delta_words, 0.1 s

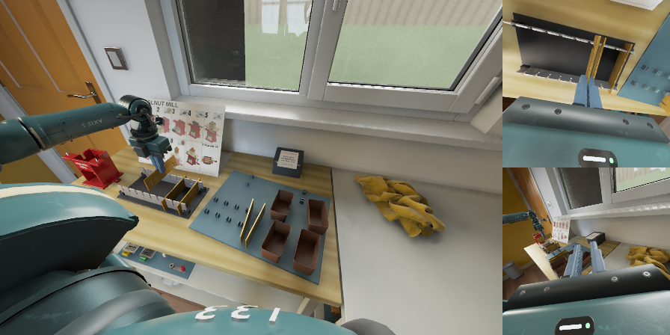R 410 263 133, -49 0 87, 87 0 49, 16. L -306 391 478, 1 100 1, 94 0 -33, 1. Base. Head 31 39. Camera 1325, 0 63 78, 100 0 0

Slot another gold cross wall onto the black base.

R right 0 L left 30 down 17 away 10 ccw 1 close 1 E499500
